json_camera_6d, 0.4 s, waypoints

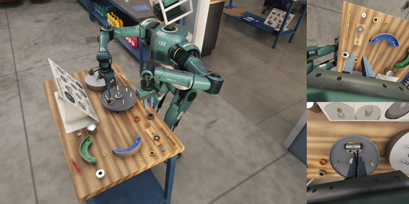R -275 -93 1310, 0 74 67, -67 -50 55, 4. L -27 18 1092, -1 74 68, -86 34 -38, 22. Base. Camera 947, 1 -75 -67
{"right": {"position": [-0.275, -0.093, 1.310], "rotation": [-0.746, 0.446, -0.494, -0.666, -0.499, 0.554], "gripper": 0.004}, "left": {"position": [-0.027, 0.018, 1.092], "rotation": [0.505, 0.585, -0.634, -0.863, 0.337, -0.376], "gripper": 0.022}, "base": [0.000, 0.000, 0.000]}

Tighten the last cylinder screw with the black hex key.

{"right": {"position": [-0.276, -0.093, 1.310], "rotation": [-0.511, 0.576, -0.638, -0.859, -0.344, 0.378], "gripper": 0.000}, "left": {"position": [-0.027, 0.018, 1.092], "rotation": [0.505, 0.585, -0.635, -0.863, 0.337, -0.376], "gripper": 0.022}, "base": [0.000, 0.000, 0.000]}
